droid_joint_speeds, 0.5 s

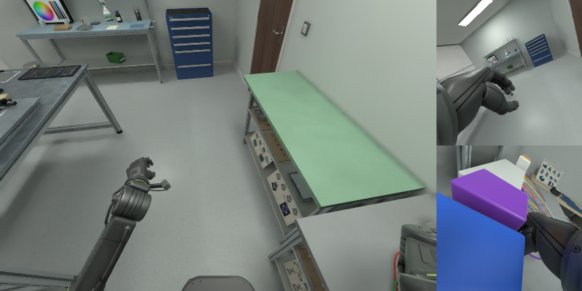R joints 34 40 99 50 -77 -71 94, 90 -775 905, 1 -22 -97, -100 -5 0, 10, tips 9 29 104, 20 51 106, 5 53 106, -8 36 47, -18 35 43. L joints -11 22 -12 133 -23 -65 60, 466 236 1015, 52 -2 -85, -76 -47 -45, 21, tips 12 -23 104, 20 -56 105, 6 -56 105, -8 -34 55, -18 -33 50. Torso joints 844. Base. Head 0 48. Camera 131 -2 1513, 67 0 -74, 0 -100 0

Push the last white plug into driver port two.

[0.23, -0.31, 0.05, 0.76, -0.02, 0.06, -0.51, 0.72, 0.005, -0.017, 0.001, 0.000, 0.011, -0.002, 0.000, 0.011, -0.001, 0.000, -0.003, 0.008, 0.000, -0.005, 0.008, -0.01, 0.00, 0.00, -0.01, 0.00, 0.01, 0.01, 0.74, 0.000, 0.000, 0.000, 0.000, 0.000, 0.000, 0.000, 0.000, 0.000, 0.000, 0.000, 0.000, 0.000, 0.000, 0.000, 0.002, 0.000, 0.000, 0.000, 0.00, 0.00]
